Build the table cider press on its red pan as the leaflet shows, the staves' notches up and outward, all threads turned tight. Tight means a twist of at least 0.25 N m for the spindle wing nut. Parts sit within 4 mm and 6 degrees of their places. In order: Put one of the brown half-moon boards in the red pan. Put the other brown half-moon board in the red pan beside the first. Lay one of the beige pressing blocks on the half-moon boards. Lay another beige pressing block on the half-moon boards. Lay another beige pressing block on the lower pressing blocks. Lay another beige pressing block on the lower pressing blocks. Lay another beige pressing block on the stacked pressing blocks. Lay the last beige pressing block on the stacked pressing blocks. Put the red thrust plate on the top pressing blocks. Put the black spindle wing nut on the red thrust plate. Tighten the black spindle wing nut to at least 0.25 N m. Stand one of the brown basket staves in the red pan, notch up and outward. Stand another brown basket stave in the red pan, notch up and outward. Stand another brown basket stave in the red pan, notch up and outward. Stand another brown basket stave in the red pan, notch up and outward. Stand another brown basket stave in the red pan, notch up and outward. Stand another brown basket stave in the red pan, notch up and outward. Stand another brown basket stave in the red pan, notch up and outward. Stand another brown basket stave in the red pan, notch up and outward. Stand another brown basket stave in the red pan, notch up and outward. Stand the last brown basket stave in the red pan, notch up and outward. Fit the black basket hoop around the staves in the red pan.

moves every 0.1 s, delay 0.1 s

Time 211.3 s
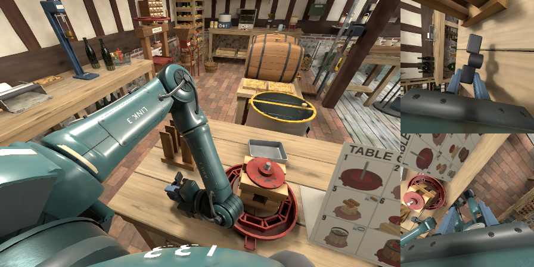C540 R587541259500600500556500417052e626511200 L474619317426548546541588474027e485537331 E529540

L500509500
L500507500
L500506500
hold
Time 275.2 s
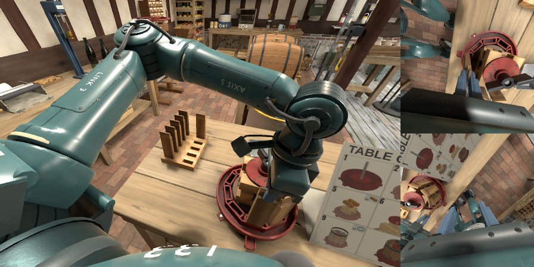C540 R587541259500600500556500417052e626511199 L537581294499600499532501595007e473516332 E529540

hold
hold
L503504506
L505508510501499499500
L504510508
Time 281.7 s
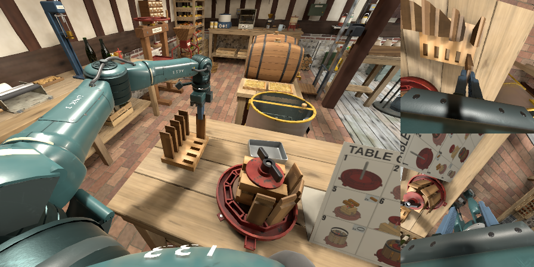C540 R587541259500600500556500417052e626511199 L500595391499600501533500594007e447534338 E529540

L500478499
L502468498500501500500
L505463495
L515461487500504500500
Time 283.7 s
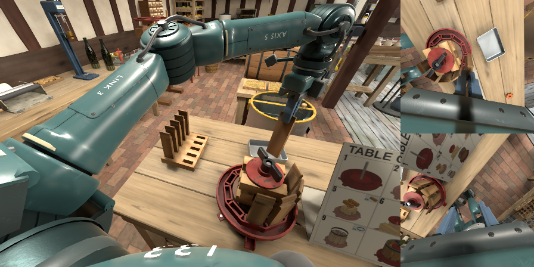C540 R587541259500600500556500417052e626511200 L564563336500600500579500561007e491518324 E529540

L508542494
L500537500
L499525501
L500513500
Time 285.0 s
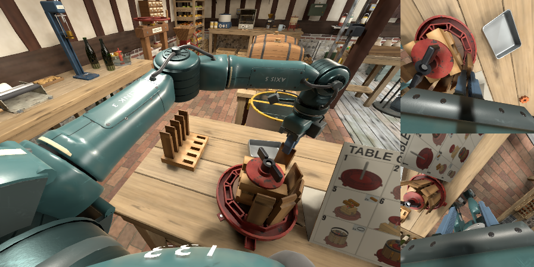C540 R587541259500600500556500417052e626511199 L564584331500600501581499559007e489527328 E529540

L500509500
L500505500
hold
hold
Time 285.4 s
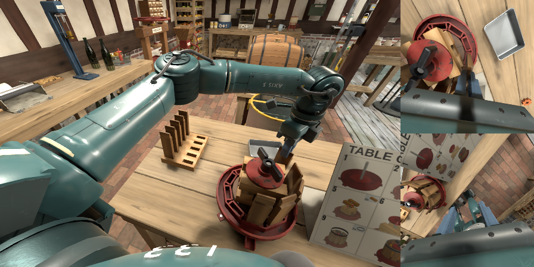C540 R587541259500600500556500417052e626511199 L564587331500600501581500559007e489528328 E529540

L500506500
L500512500
L500513500
L500510500500500499511
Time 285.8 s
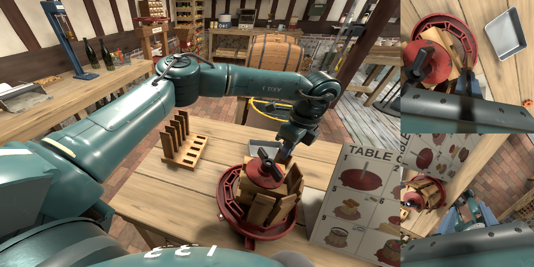C540 R587541259500600500556500417052e626511199 L564591331500600501581500559007e489530328 E529540

L500505500
L499502500500500500500
hold
hold
hold
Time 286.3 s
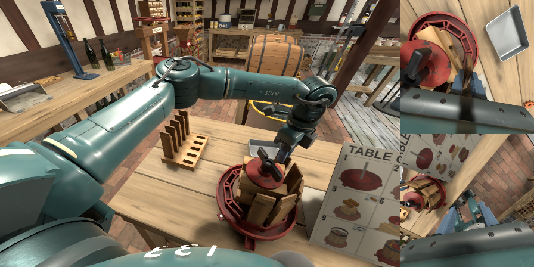C540 R587541259500600500556500417052e626511200 L564592331501600501581499559018e488531329 E529540

L500489500
L500475501
L496462502500498500500
L489457503500495500508
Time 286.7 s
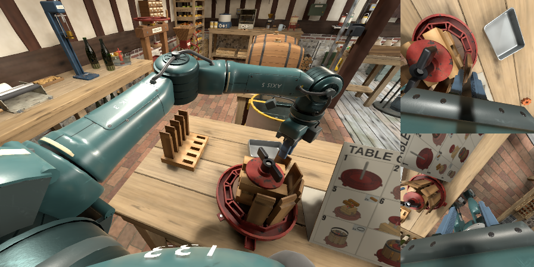C540 R587541259500600500556500417052e625511199 L563583331500600501580499559018e487526328 E529540

L475464507500493500500
L461475512500491500500
L452484515499491500500
L450489516499491500500e451491511
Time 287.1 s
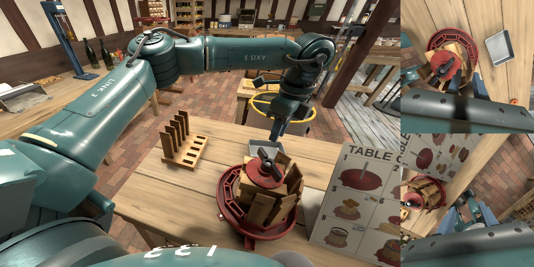C540 R587541259500600500556500417052e626511199 L548571335501600501573499569026e473520333 E529540

L449494515500492501500
L449496515500493501500
L449498516500493501500
L449498516500492501500
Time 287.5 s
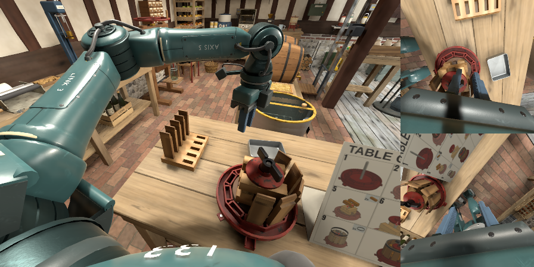C540 R587541259500600500556500417052e626511199 L526568342501600501564499576026e451518335 E529540

L449500515500492501500
L450502515499493500500
L449504515499493500500e454506491
L449505516500493501500e456506488
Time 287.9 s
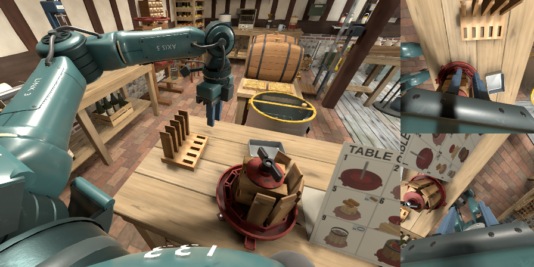C540 R587541259500600500556500417052e626511199 L504569348501600500555500583026e430521333 E529540

L450506516500493501500e458508486
L450508515500493500500
L451510515500492500500
L451514515500492501500
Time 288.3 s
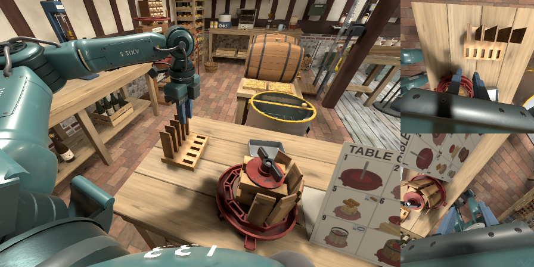C540 R587541259500600500556500417052e626511199 L483572355501600500546499589026e413525326 E529540

L455519514500492501500
L462523511500491500500
L475522507500493500500
L487518504500495500500
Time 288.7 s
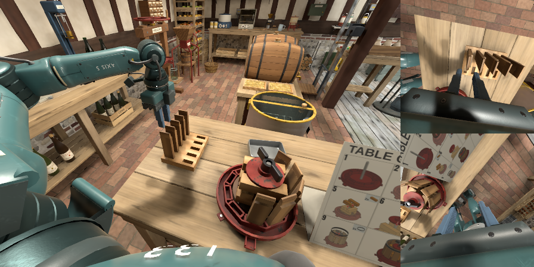C540 R587541259500600500556500417052e626511199 L467581359501600500535500594026e403531319 E529540

L496511502
hold
L500500500
hold
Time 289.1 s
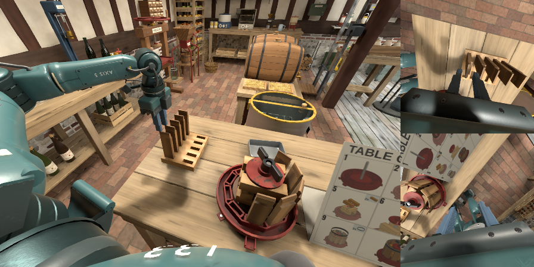C540 R587541259500600500556500417052e626511199 L465584360501600500533500594026e402532319 E529540

hold
L503512501500499501500
L505523501500499502500
L503526501
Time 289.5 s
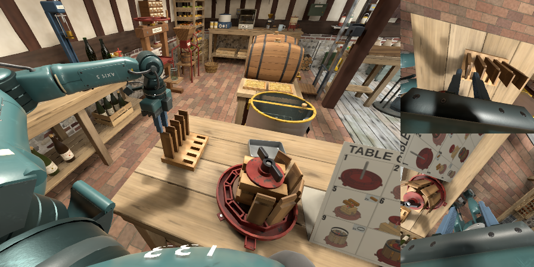C540 R587541259500600500556500417052e626511200 L466589360499600500532500595026e403533320 E529540

L501521501e501501501
L500512500
hold
hold
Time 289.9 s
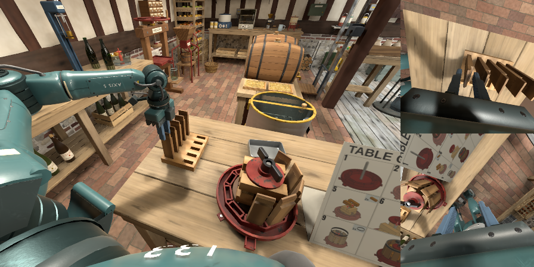C540 R587541259500600500556500417052e626511199 L466595360499600500532501595026e403534321 E529540

L500500500500500500474
hold
hold
hold
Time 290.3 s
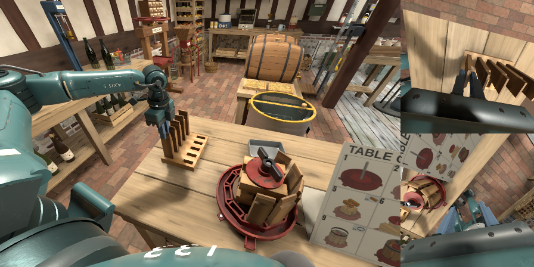C540 R587541259500600500556500417052e626511199 L466595360499600500532501595008e403534321 E529540

hold
hold
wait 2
L500490500
L500479500500499500500
